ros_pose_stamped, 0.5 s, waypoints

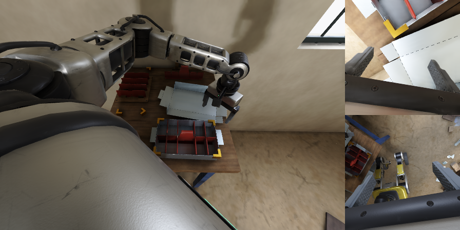R 338 -208 459, 0 0 -100, 0 -100 0, 110. L 454 134 48, 0 0 -100, 10 99 0, 106. Base. Head 42 54. Camera 94 49 465, 44 40 -81, 67 -74 0
right_pose: {position: {x: 0.3380, y: -0.2078, z: 0.4586}, orientation: {x: -1.000, y: 0.000, z: 0.000, w: 0.000}}
right_gripper: {position: 0.1100}
left_pose: {position: {x: 0.4535, y: 0.1336, z: 0.0479}, orientation: {x: 0.051, y: 0.999, z: 0.000, w: 0.001}}
left_gripper: {position: 0.1057}
base: {forward: 0.0000, left: 0.0000, turn_left: 0.000}
head: {pan: 0.738, tilt: 0.938}

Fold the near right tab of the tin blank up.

right_pose: {position: {x: 0.3380, y: -0.2078, z: 0.4585}, orientation: {x: -1.000, y: 0.000, z: 0.000, w: 0.000}}
left_pose: {position: {x: 0.4540, y: 0.1333, z: 0.0118}, orientation: {x: 0.051, y: 0.999, z: -0.006, w: 0.000}}
base: {forward: -0.0001, left: 0.0000, turn_left: 0.000}
